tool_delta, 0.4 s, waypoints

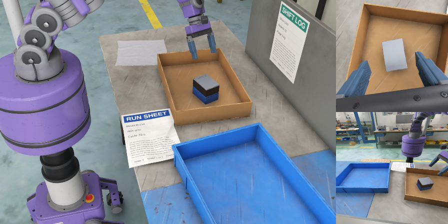R 147 765 1301, 25 87 -43, -86 0 -52, 85. Base. Camera 978, 0 64 77, 100 1 0

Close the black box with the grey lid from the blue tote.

R500500496500500500500 B500500500
